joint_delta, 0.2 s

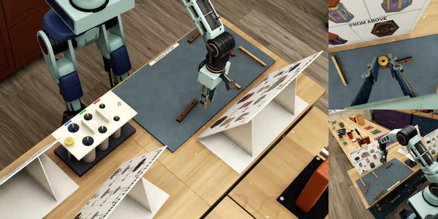R joints -17 45 -11 80 9 55 -10, 606 100 82, 0 0 -100, 23 -97 0, 26. Torso joints 407. Base. Camera 1296 -801 1539, -41 42 -81, 62 78 9

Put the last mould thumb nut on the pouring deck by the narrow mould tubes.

R531456497554495492464497 B500500500
